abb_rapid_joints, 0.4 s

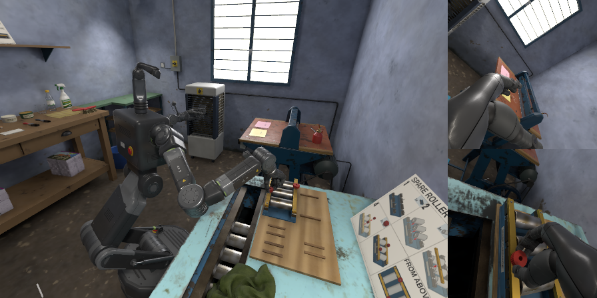R joints -38 59 67 103 80 -78 -14, 299 -604 91, -1 0 -100, 100 -3 -1, 19, tips 15 30 124, 23 66 125, 5 63 124, -10 41 57, -21 40 52. L joints 20 -1 0 132 15 -57 87, 521 143 260, 65 -75 10, -76 -65 4, 96, tips 15 12 123, 21 -106 124, 4 -106 125, -13 -107 122, -28 -104 102. Torso joints 262. Base. Camera -423 -1007 651, 65 64 -42, 71 -71 3
T_ROB_R: MoveAbsJ [-38.0,59.5,66.9,102.8,80.0,-78.5,-14.2], vmax, fine, tool0;
T_ROB_R: g_MoveTo 19.2;
T_ROB_R: Set_thumb [14.6,30.1,123.6];
T_ROB_R: Set_index [23.5,65.6,125.0];
T_ROB_R: Set_middle [5.2,63.0,124.0];
T_ROB_R: Set_ring [-9.6,41.4,57.4];
T_ROB_R: Set_little [-21.4,40.5,52.5];
T_ROB_L: MoveAbsJ [20.5,-0.6,0.1,132.1,14.5,-56.5,87.4], vmax, fine, tool0;
T_ROB_L: g_MoveTo 96.0;
T_ROB_L: Set_thumb [15.0,12.0,123.1];
T_ROB_L: Set_index [21.1,-105.7,124.2];
T_ROB_L: Set_middle [4.0,-106.2,125.3];
T_ROB_L: Set_ring [-12.6,-106.9,121.5];
T_ROB_L: Set_little [-28.1,-104.4,102.2];
Set_torso [261.7];
Set_base [0.0,0.0,0.0];

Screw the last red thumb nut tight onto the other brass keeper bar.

T_ROB_R: MoveAbsJ [-38.3,61.1,61.0,117.0,48.7,-87.7,46.5], vmax, fine, tool0;
T_ROB_R: g_MoveTo 4.2;
T_ROB_R: Set_thumb [19.3,61.9,109.7];
T_ROB_R: Set_index [21.0,48.1,119.0];
T_ROB_R: Set_middle [5.3,49.8,118.9];
T_ROB_R: Set_ring [-10.6,42.5,56.0];
T_ROB_R: Set_little [-21.2,41.1,51.4];
T_ROB_L: MoveAbsJ [20.5,-0.6,0.0,132.1,14.4,-56.5,87.4], vmax, fine, tool0;
Set_base [0.2,-0.1,0.0];
